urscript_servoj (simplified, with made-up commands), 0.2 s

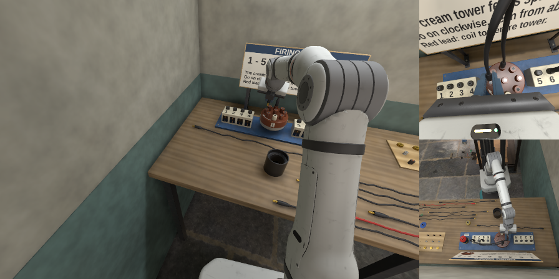R joints -6 32 80 -12 36 27, 778 54 165, 55 -6 -83, -20 -98 -6, 13. Torso joints 362. Base. Camera 5 167 599, 72 15 -68, 21 -98 0
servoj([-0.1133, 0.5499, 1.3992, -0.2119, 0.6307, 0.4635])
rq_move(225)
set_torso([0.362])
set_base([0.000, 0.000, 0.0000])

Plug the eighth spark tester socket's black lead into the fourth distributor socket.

servoj([-0.0999, 0.5460, 1.4553, -0.3241, 0.4681, 0.4638])
rq_move(255)
set_base([0.000, 0.000, -0.0001])
